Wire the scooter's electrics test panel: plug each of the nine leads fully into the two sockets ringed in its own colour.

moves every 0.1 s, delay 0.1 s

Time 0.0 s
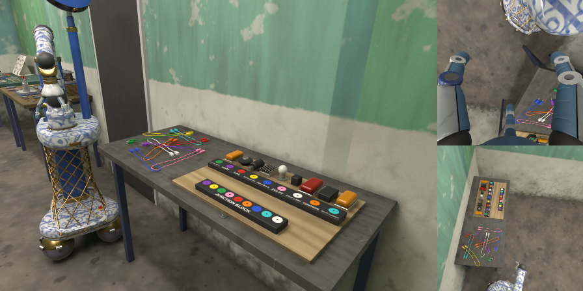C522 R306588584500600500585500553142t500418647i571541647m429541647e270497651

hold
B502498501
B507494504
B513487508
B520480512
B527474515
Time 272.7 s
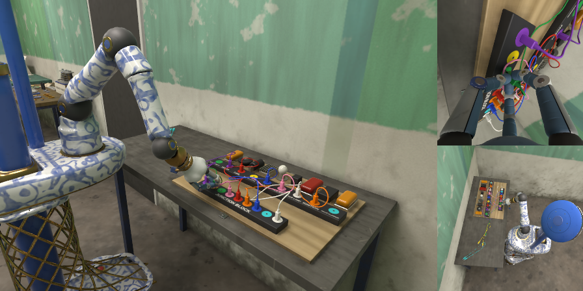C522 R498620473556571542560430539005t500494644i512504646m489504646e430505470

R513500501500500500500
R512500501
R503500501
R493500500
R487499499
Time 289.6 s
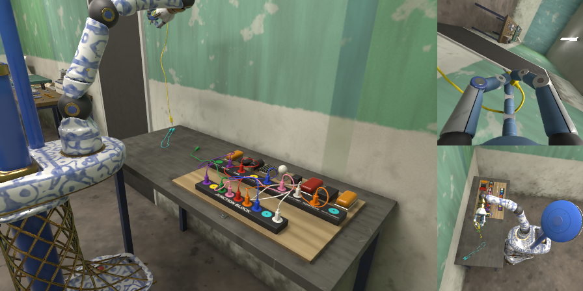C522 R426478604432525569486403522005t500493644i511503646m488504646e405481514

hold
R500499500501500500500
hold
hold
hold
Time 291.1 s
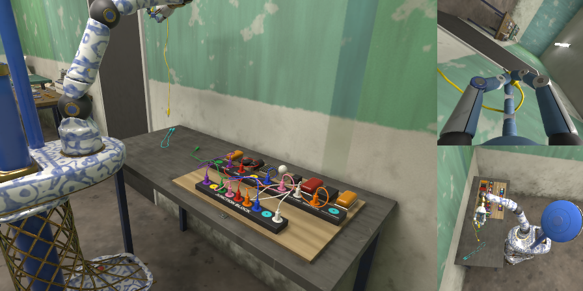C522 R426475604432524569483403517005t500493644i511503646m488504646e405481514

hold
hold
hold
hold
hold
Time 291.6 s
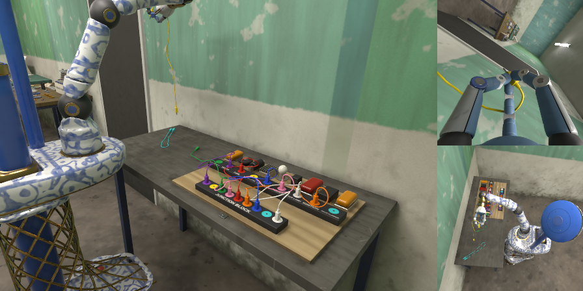C522 R426475604432524569483403517005t500493644i511503646m488504646e405481514

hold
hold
R500505500
R500510499
R500515498
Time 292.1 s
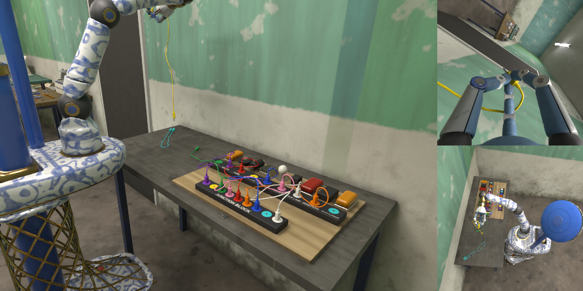C522 R426475604432524569483403517005t500493644i511503646m488504646e405481514

R501519497
R501523497
R501527497
R501532496
R501537496
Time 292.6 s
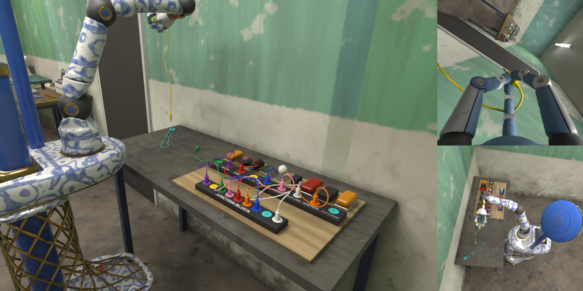C522 R426486603432523570484403516005t500493644i511503646m488504646e403480512

R502541493
R503544489
R504545480
R506544471
R509535457
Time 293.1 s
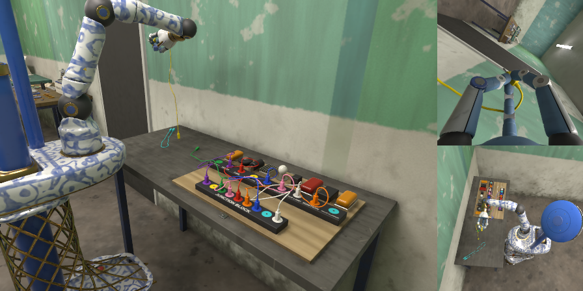C522 R428511595432523570484403516005t500493644i511503646m488504646e403480509

R512523445
R514514440496501499500
R515511442492503499500
R516515448487505498500
R517520454484508498500
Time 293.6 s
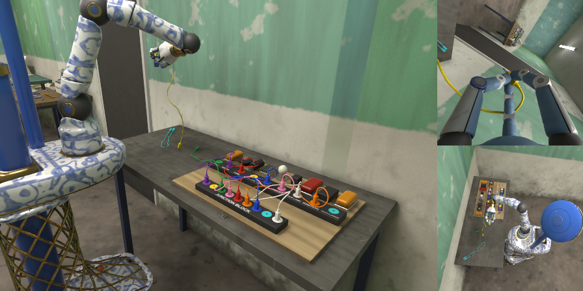C522 R435522567435528571484404523005t500493644i511503646m488504646e401478503

R519526460483510498500
R519531464483511498500
R520535467484512498500
R521537470485513497500
R521537470486514497500
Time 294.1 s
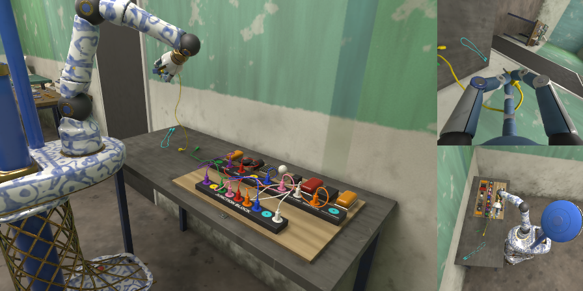C522 R445539547451551571488415552005t500493644i511503646m488504646e401478499

R522535469486515497500
R523534468487515497500
R524532468488516497500
R524531466489517497500
R525530465490517496500
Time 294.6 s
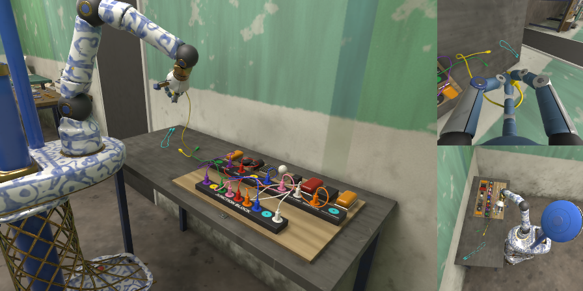C522 R457557532471567569501428570005t500493644i511503646m488504646e403479497

R526528464491518496500
R526527463492518496500
R526526463493518496500
R527526463494519496500
R527526464496519495500
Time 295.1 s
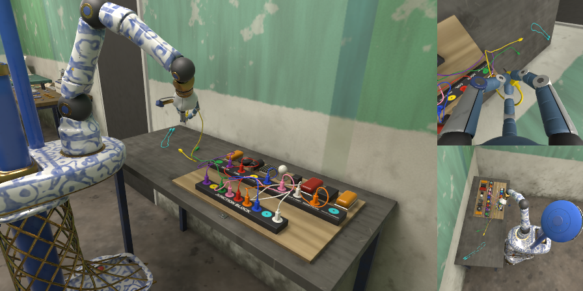C522 R473574511499578562523439576005t500493644i511503646m488504646e408482492

R527527463497519495500
R526527464497519494500
R526528464498520494500
R524532466500520494500
R523535469501519494500
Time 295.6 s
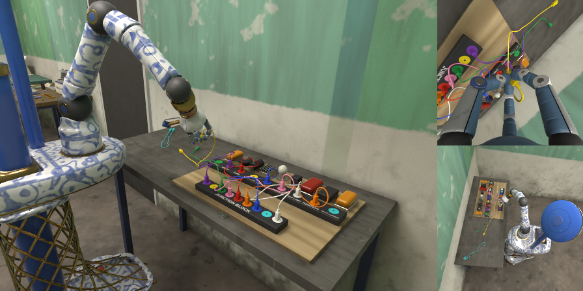C522 R486587493524580555541440569005t500493644i511503646m488504646e414486486

R519539475502518493500
R515541481502517493500
R509538488501511495500
R504533495501505498500
R502526500500502499500
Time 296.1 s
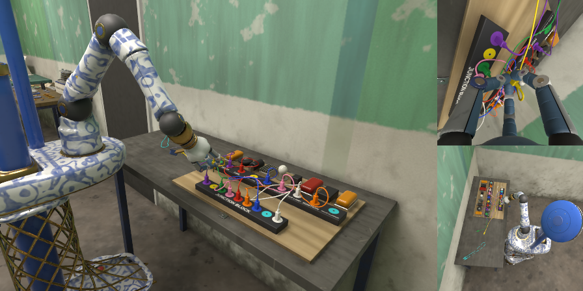C522 R496609480546575547553434553005t500493644i511503646m488504646e425498474

R501519500
R500510501
hold
hold
hold
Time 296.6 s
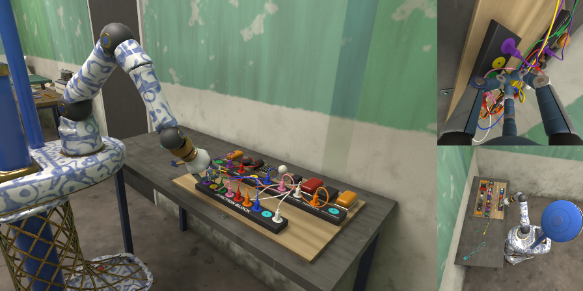C522 R496616480547575547553433552005t500493644i511503646m488504646e427501472

R499503500501500498500
R498507499
R498508499501500498500
R499507500
R499506500
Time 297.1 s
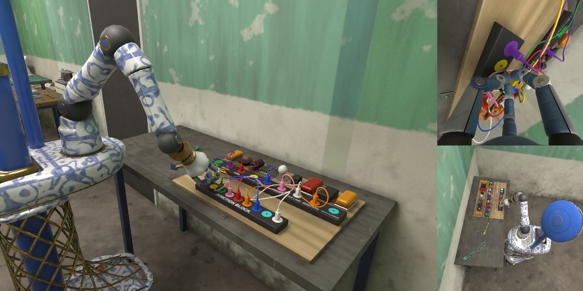C522 R495618480549573548551431552005t500493644i511503646m488504646e428503470

R500505500
R500506500
R500507500
hold
Rt500506497m516493491
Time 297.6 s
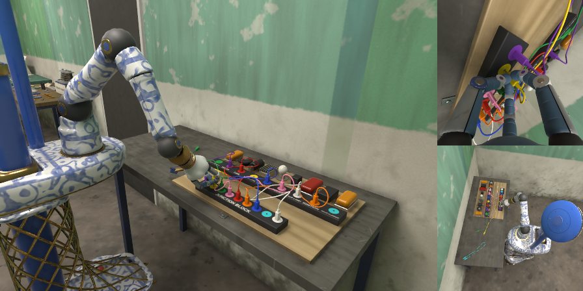C522 R495621480549573548551431552005t500494644i511503646m488505646e429505469

hold
hold
R501504501t500511494i478491486m522489486
R501507501t500513493i476490484m524488484
R501509501t500512492m524488483
R501510502t500511493i476489484
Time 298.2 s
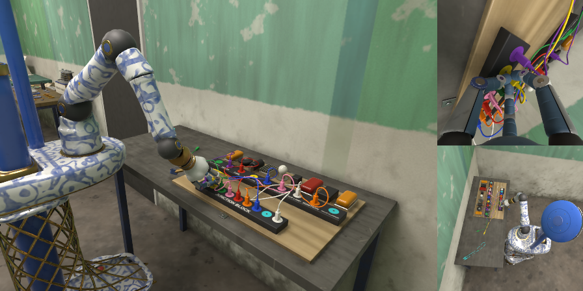C522 R495623480549573548551431552004t500495643i511503646m489505646e430506468

R502512502t500510494i477489485m523488485
R502513503i476489484m524487484
R502511502t500511493m524487483
Ri476487483
R502505502i476487483
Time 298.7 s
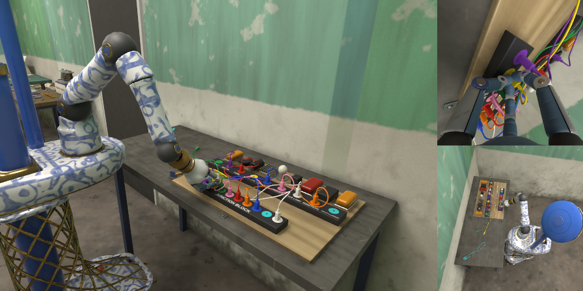C522 R495624480550572548551431551003t500497642i511505646m489507646e430508467

R502501502
R501500502i475487483m525486483
Rt500511493i474488482m526486482
Ri474488482
hold
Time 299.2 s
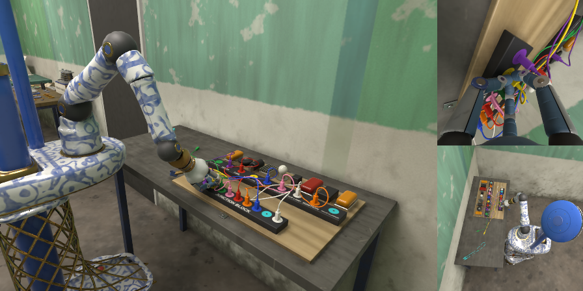C522 R495624480549573548551431552003t500497642i511504646m489505646e430507468

Rt500509495i480491488m520490488
Rt500503498i493497496m507496496
R502501501t500499500i501500500m499500500
Rt500498500i501501500m499501500
R501501501t500498500i501501500m499501500
Rt500498500i502501500m498501500
Rt500492501i505503500m495503500
Rt500489503i506505501m494504500
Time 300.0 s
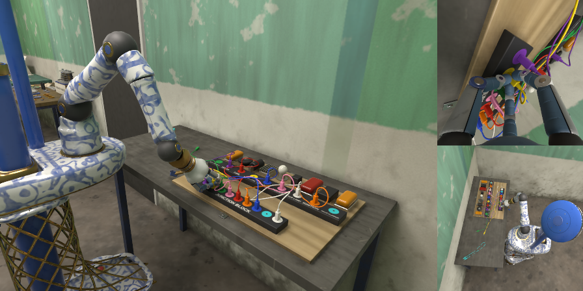C522 R495624480549573548551431552007t500494643i512505646m486507646e430507468

Rt500490503i507506501m494505500
Rt500493503i508507502m494504501
Rt500491504i507505502m494505502
Rt500490504i507505502m493504502
R501500501t500488504i507505502m493504502
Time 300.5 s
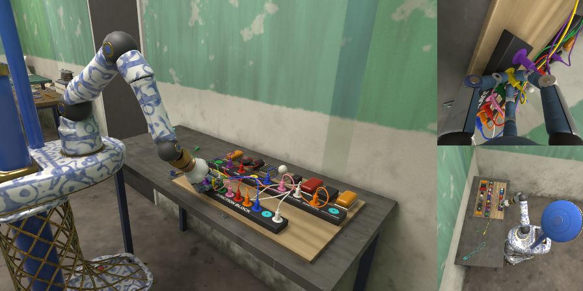C522 R495624480549573548551431552017t500487644i515509645m484510645e430507468

R501500501t500487504i508505502m493504502
R501500501t500486505m493504503
R501499501t500485505i509505503m492504503
R500498501t500485505
Rt500485505
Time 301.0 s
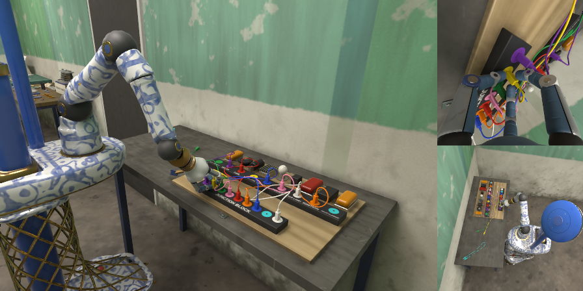C522 R495623480550572548551431552025t500482646i517511646m481512647e430506468

Ri508503502
Rt500487504m496501501
Rt500487504i507502502m496500501
R500501500m497500501
R498494499i507501502
R496486497m498500501
R493477494501501501500t500490503i504501501m500499500
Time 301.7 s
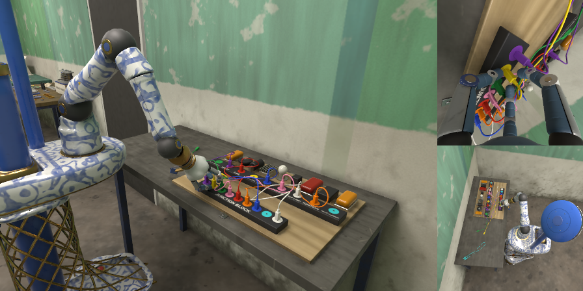C522 R495621480549573548551431552033t500474648i521512648m479512648e429505469

R492471494502503503500t500502500i501500500m503498499
R493470495505507506500t500509498i495498499m504498499
R493471498509510510500t500511497i494498498m504499499
R493473503510512511500
R494475508510513511500i497499499
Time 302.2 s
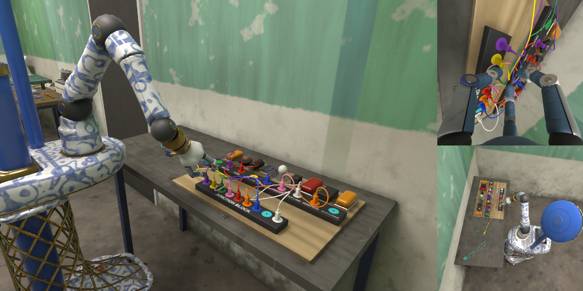C522 R491606478547573549564433538028t500478648i519511647m482510647e422496473

R495478514510513512500
R496481519510513512500
R496485523510513511500
R497488525510513511500
R498491526509513512500
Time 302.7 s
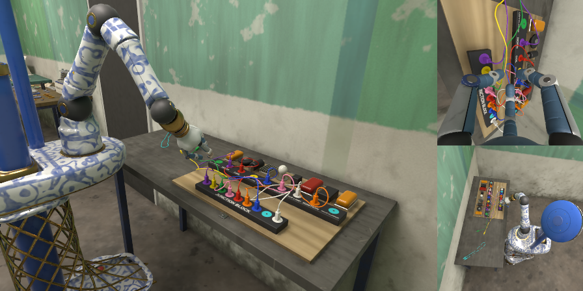C522 R488595488544574550584446506025t500480647i518510647m482510647e415487483

R499494527509513512500
R499497528509513512500
R499498528509513512500
R500499528509513511500
R500500528509513511500
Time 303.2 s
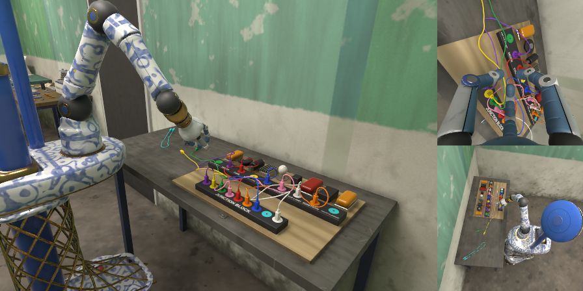C522 R487594501540575552591465480025t500480647i518510647m482510647e413485489

R500501528509513512500
R500500528508513512500
R500500528508513512500
R500500529508513512500
R500501528508513512500
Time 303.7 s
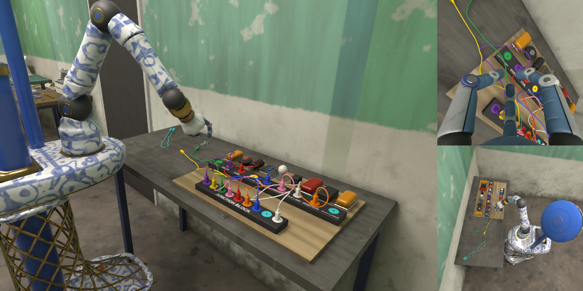C522 R487594518536576554587493452025t500480647i518510647m482510647e413484496

R499500528508513512500
R499500528508513512500
R500500528507514512500
R500500528507514513500
R500500528507513513500
